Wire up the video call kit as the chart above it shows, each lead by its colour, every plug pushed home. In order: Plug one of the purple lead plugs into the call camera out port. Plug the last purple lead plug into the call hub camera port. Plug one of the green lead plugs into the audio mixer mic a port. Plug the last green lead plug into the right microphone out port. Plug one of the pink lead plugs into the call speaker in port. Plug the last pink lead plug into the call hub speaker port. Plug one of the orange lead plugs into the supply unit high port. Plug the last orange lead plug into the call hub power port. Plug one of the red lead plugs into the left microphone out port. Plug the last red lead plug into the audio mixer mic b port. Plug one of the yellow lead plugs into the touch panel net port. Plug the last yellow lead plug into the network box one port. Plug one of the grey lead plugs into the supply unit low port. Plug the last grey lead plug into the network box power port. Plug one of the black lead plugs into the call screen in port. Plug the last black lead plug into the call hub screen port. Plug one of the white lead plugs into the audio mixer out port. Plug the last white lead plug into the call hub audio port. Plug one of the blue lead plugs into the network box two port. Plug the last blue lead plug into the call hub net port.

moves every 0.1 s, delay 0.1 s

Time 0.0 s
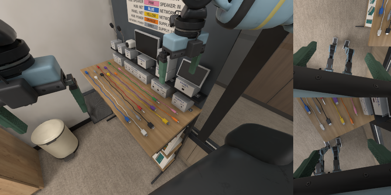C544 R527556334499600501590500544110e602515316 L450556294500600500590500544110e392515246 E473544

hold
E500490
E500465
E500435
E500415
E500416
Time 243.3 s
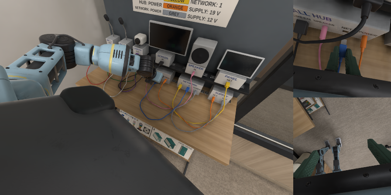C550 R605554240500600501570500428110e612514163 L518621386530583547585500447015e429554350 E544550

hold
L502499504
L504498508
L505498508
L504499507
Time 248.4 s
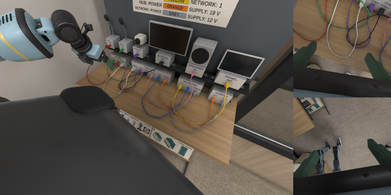C550 R605553240500600501570500428110e612514163 L444585378516592537592500461110e374543311 E544550

L457497519500496500500e493501486
L468499514
L481498509500499500500
L491500504
L497500501500499501500
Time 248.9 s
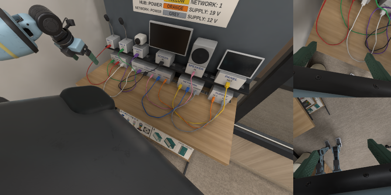C550 R605554240500600501570500428110e612514164 L427584386514592537594500465110e372544306 E544550

hold
hold
hold
hold
hold
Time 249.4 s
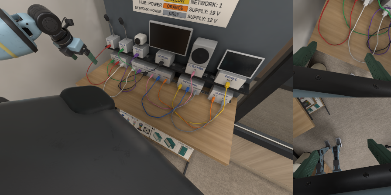C550 R605554240500600501570500428110e612514164 L427584386513592537594500465110e372543306 E544550

hold
hold
hold
hold
hold
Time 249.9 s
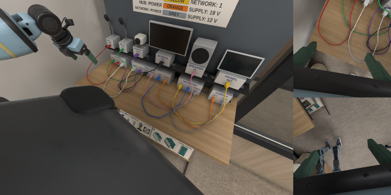C550 R605554240500600501570500428110e612514164 L427584386513592537594500465110e372543306 E544550

done
